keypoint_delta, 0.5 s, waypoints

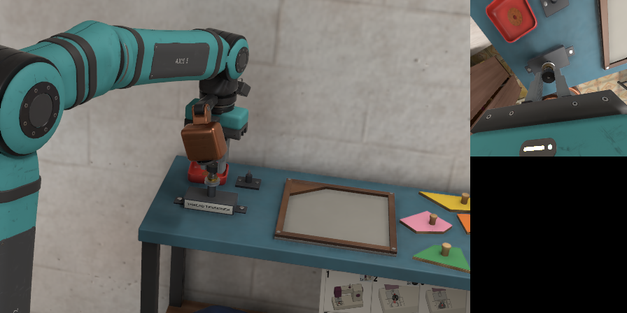R 8 694 1342, 0 100 0, 94 0 -34, 24. Camera 787, 3 45 89, 100 -7 0

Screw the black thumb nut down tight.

R499501500483499484518499516
